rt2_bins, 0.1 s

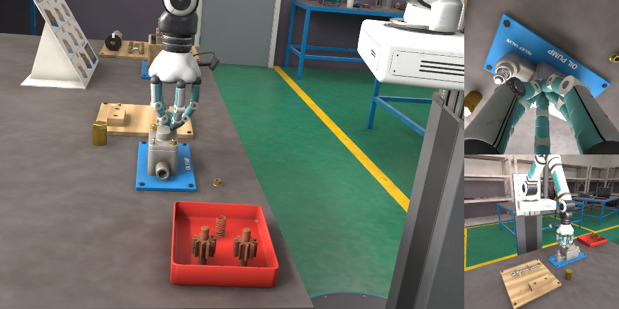R 550 109 94, 1 0 -100, 15 99 0, 3, tips 0 -9 146, 11 -4 146, 8 8 147, -4 7 146, -7 -4 145. Camera 346 1198 441, 6 -94 -35, -99 -10 9

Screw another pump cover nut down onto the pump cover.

0 129 128 128 128 128 89 255 128 128 128 128 128 128 128 128 128 128 128 128 128 128 128
